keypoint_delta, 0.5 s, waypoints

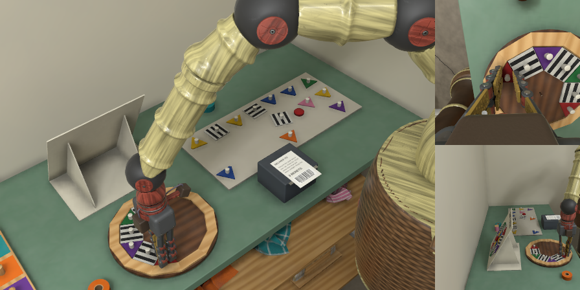R -178 1026 732, 0 100 0, -65 0 76, 22. Camera 1066, -3 68 73, 100 5 0

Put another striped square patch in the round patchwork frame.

R500488502503499496497499503
